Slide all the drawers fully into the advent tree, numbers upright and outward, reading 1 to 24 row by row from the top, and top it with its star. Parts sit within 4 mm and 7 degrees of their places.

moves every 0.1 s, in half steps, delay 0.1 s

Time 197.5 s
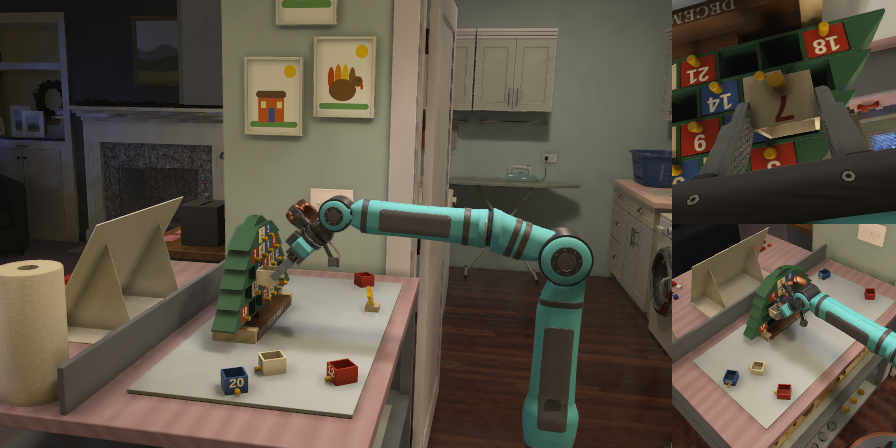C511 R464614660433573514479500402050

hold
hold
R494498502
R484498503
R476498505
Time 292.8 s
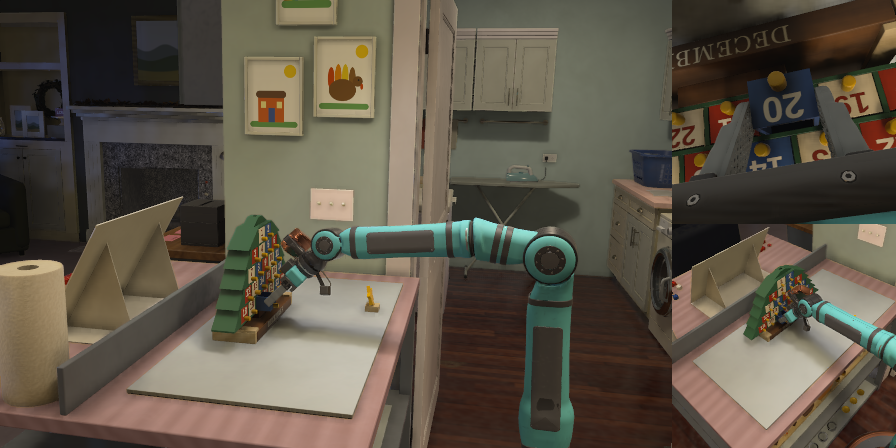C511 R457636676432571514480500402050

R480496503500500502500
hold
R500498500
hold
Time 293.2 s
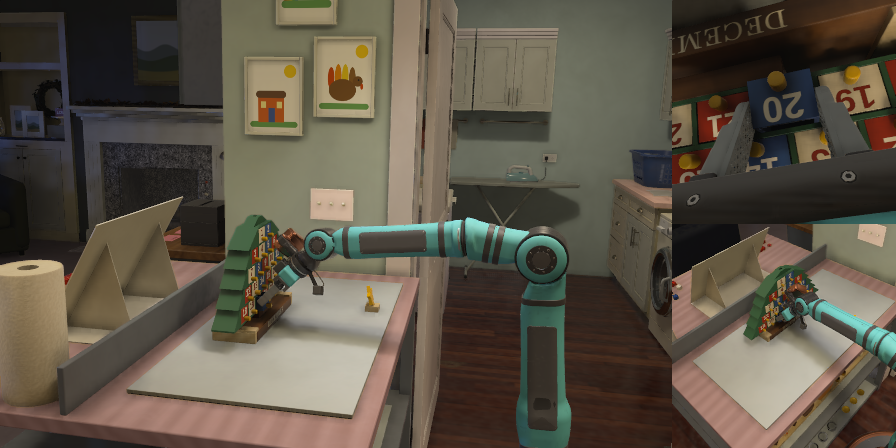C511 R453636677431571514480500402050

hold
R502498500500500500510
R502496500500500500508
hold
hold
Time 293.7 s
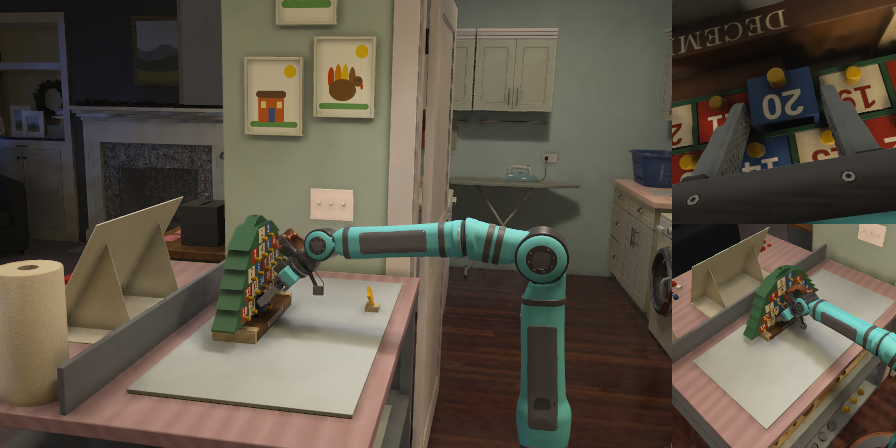C511 R453636677431571514480500402058

R504498498
R518500495
R534502491
R538502491
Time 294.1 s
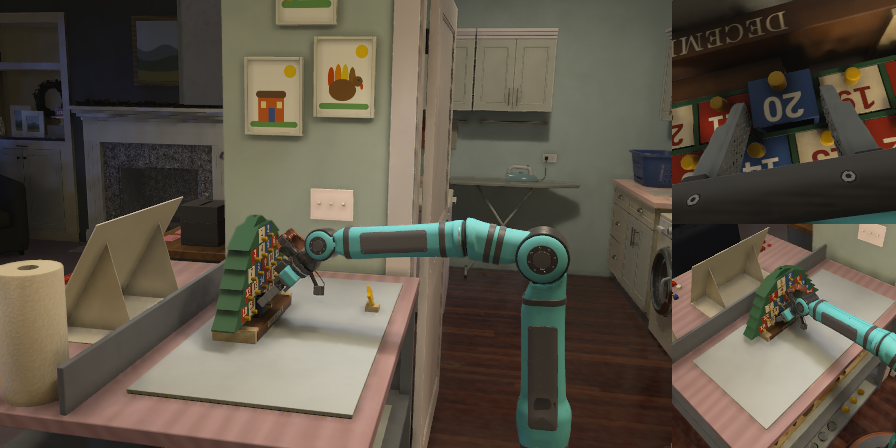C511 R455636677431571514480500402058

R530500493
hold
R506500498500500500463
R500498500
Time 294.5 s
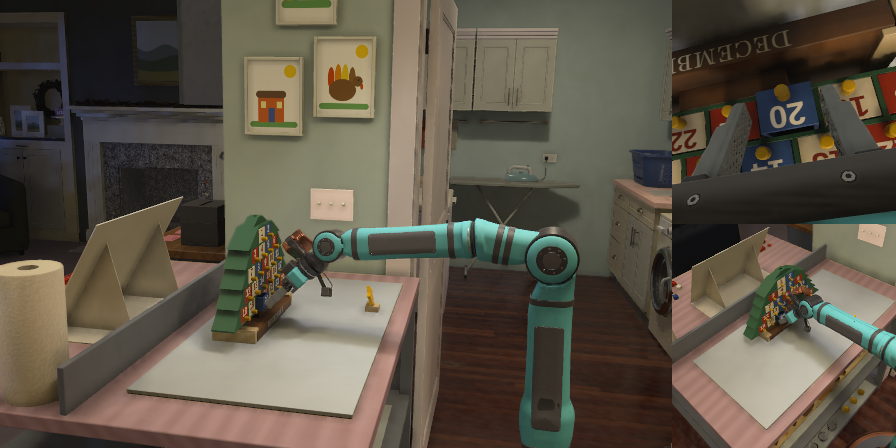C511 R459637676431571514480500402058

R496498502
R484496503
R474498505
R470498505
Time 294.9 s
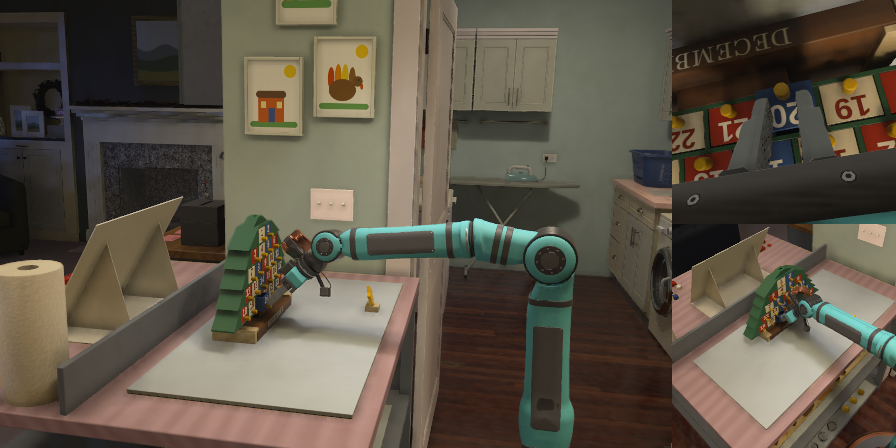C511 R457637676431571514480500402021

R472498505
R480496503
R488496504
R494498502
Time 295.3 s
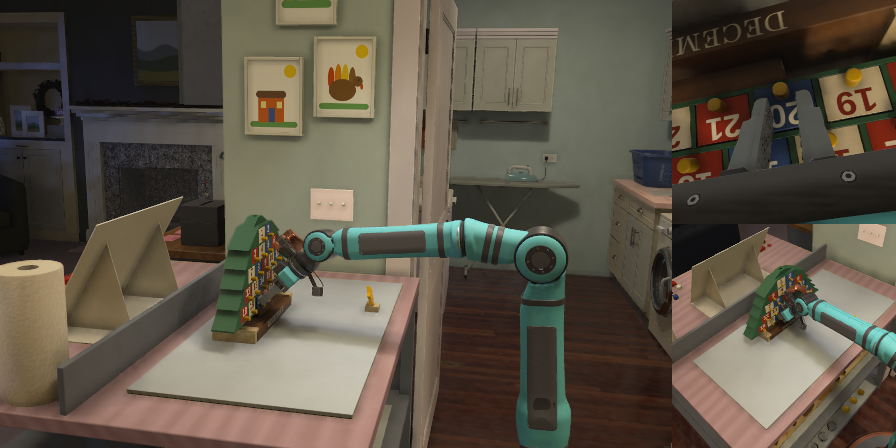C511 R452637677431571514480500402021

hold
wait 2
R514496499500504502500
R528496497500510502503
R556496500502524506500
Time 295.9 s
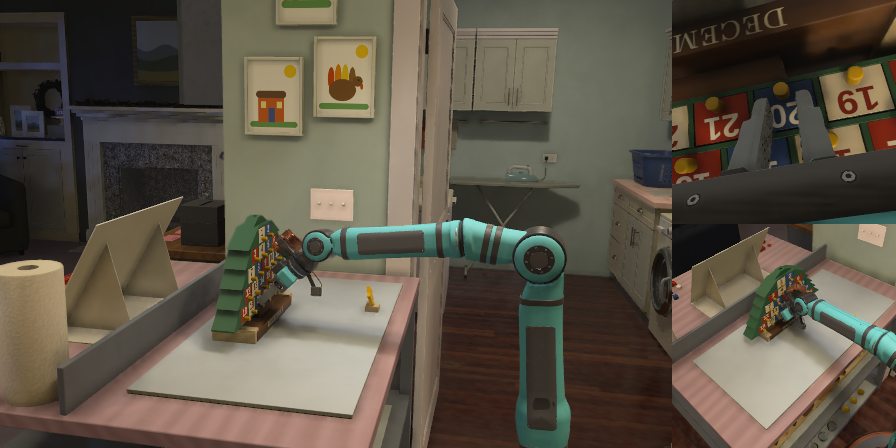C511 R452637677431571515479500402021

R580496510504536508506
R600494525504552512500
R613494537507562512504
R617494549508570511500
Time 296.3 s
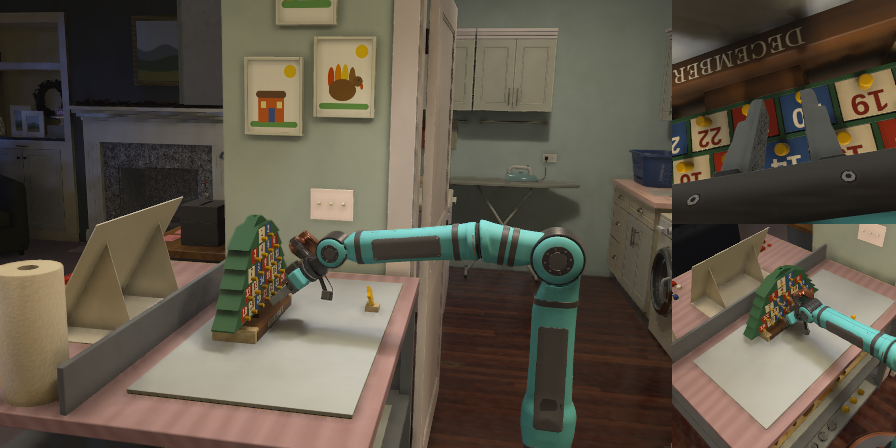C511 R463637679432568528462500407028

R620494558511576510503
R622494566513580506500
R626492569515582499500
R629492568519584492500
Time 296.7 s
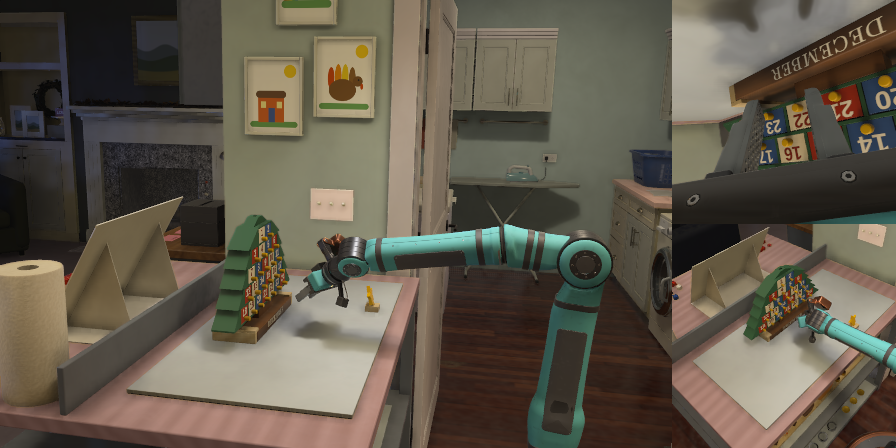C511 R483636688446562557428500431035

R629490571522584486500
R629492569526584483500
R627494569526582482500
R619498562526576481500
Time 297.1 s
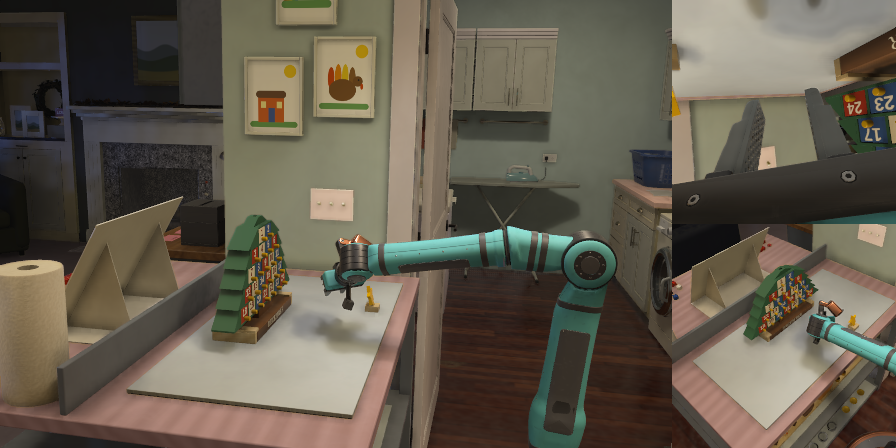C511 R507635701487554583403512477035

R605502553524566482500
R580506540519550487500
R554510526513534491500
R530508514508520496500
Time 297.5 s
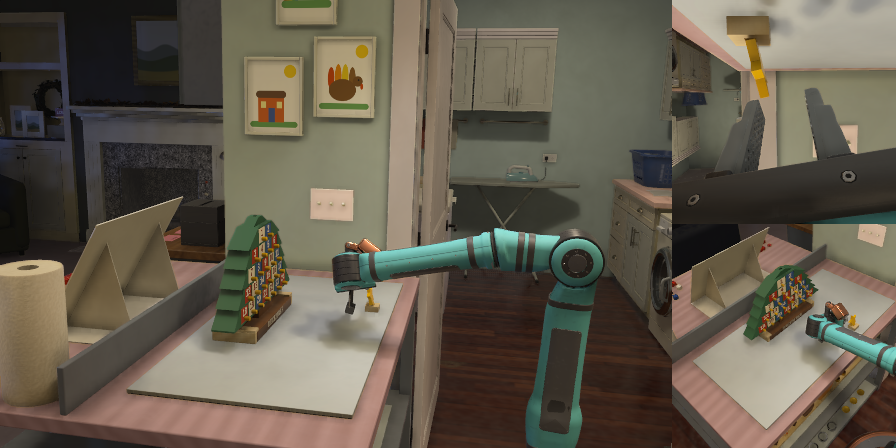C511 R522636709519544588403520511035

hold
hold
hold
hold
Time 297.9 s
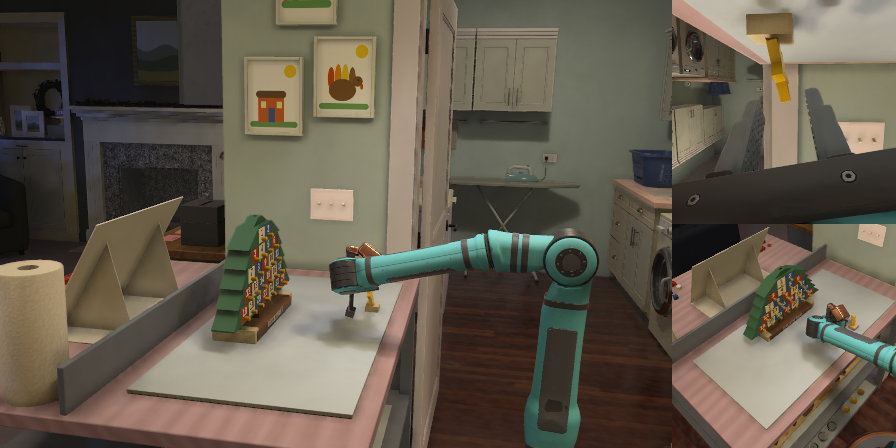C511 R525637710527540587404521520035

R507504509
R510512521
R518524538
R522532548500500500485
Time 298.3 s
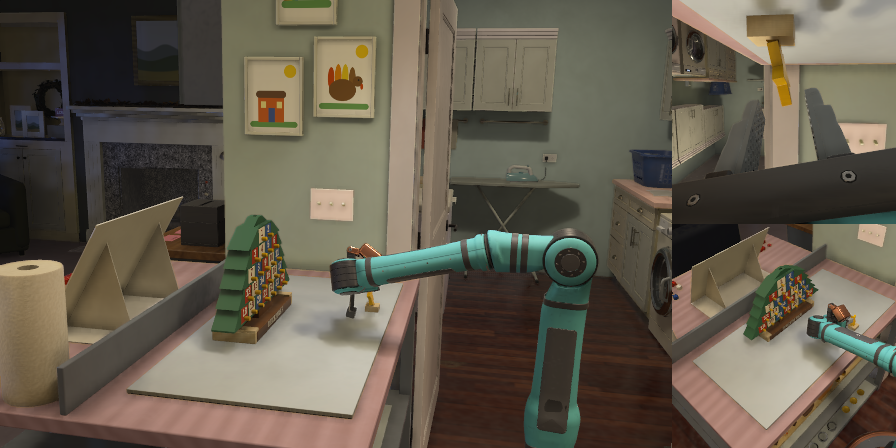C511 R526638713527540587404521520035

R522532548
R516526538
R510514521
R505506507500500500500
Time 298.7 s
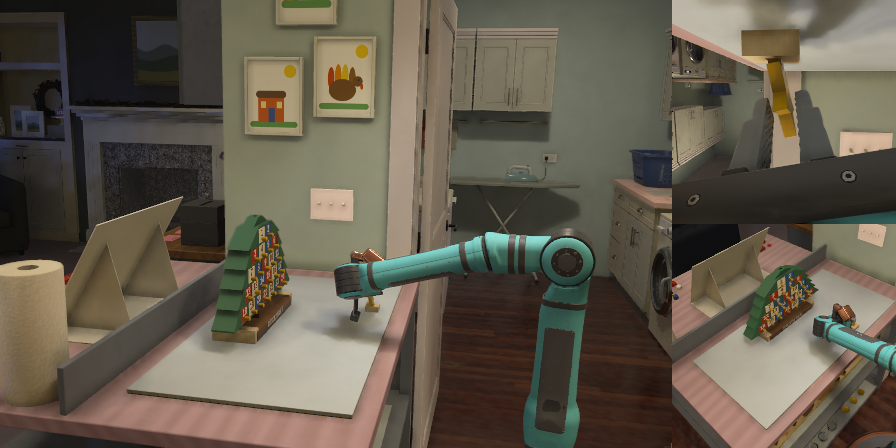C511 R529644720527541587404522520020

hold
hold
R502498500500500500487
hold
hold
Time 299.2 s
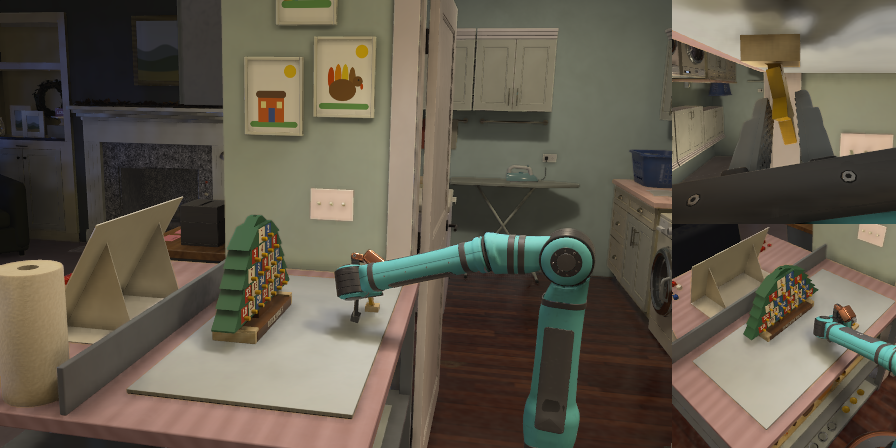C511 R529644721527541587404522520010

hold
hold
R502498500500500500496
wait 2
R502492498
R500486498
R500472498
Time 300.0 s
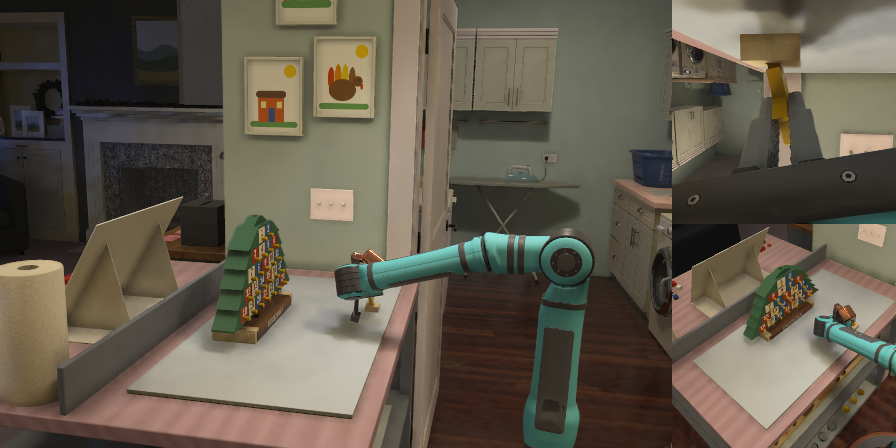C511 R529643721528541587404522520010

R496460496
R491446495498500502500
R485434490499500506500
R472418483499502512500
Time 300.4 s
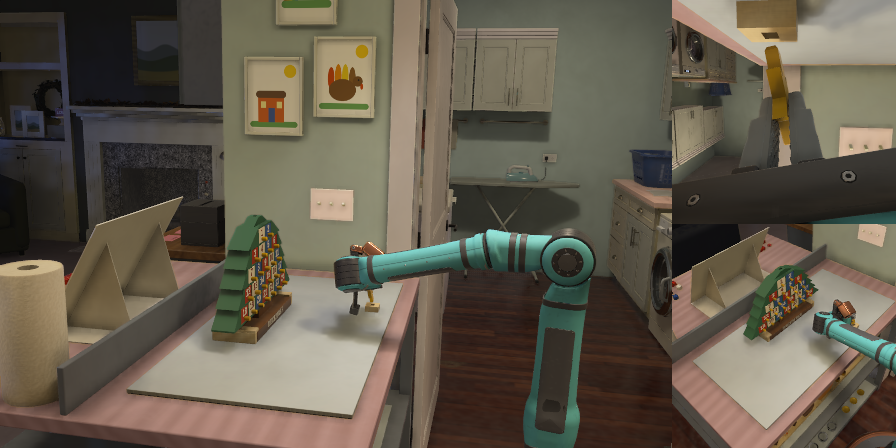C511 R528637720527541587404521520010

R459406476502502518500
R444392468503500526500
R434384462503500528500
R428376456500500526500
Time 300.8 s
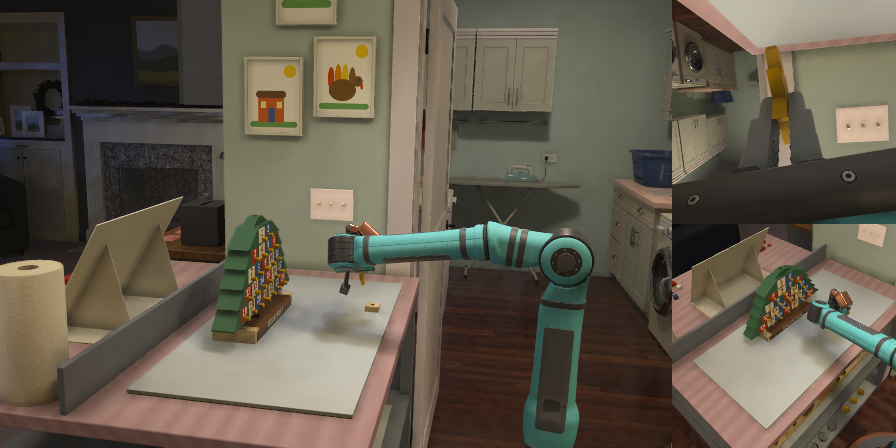C511 R519619715522544587403509521010

R423376456499500518500
R420378457498500512500
R419380458498500506500
R411388460496500502500
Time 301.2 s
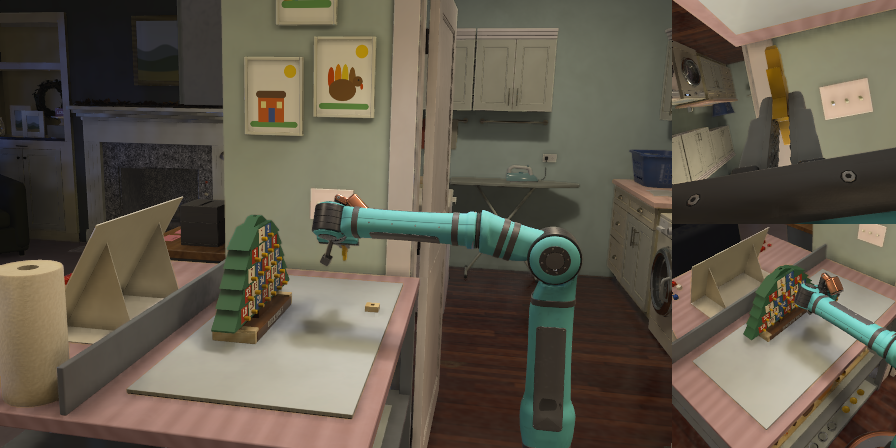C511 R506599708519547586402500521010

R401396461
R388410465496500500500
R380420468
R374426470496500502500
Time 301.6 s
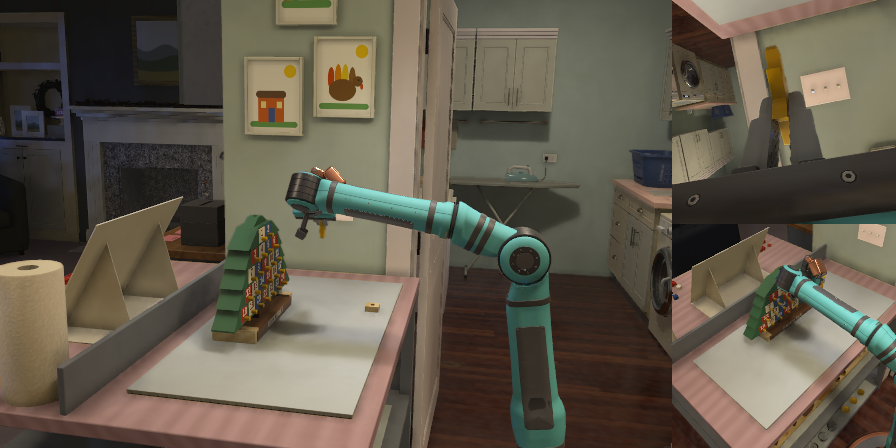C511 R491585702519549585402501521010

R372430472
R370430472496500502500
R370434473
R378442477498500500500
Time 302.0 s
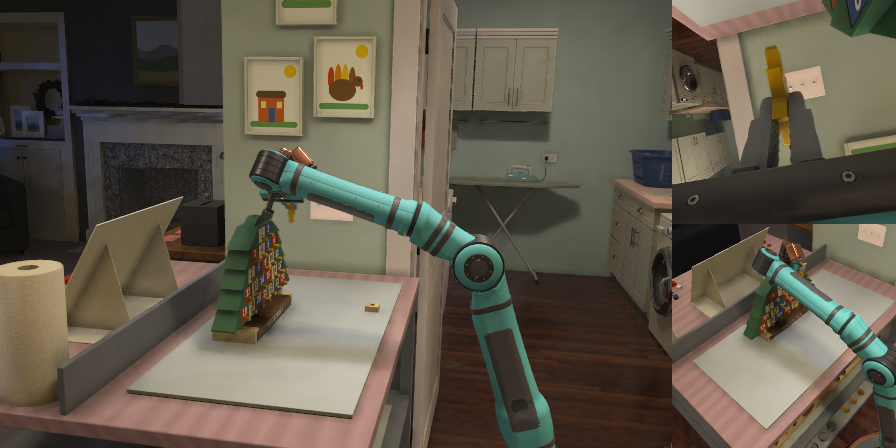C511 R466571697518552583402500521010

R390454483498500500500
R414472491
R436488498
R460498502500500500500
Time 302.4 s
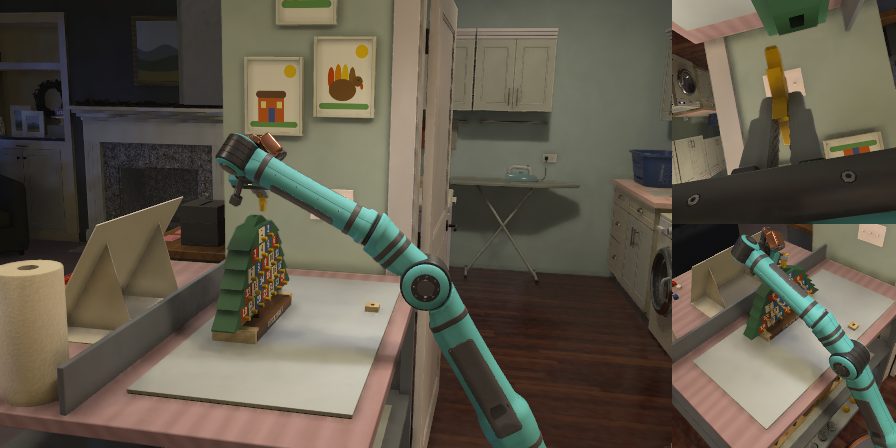C511 R449566694518554582402500521010

R476502504
hold
hold
R502500502
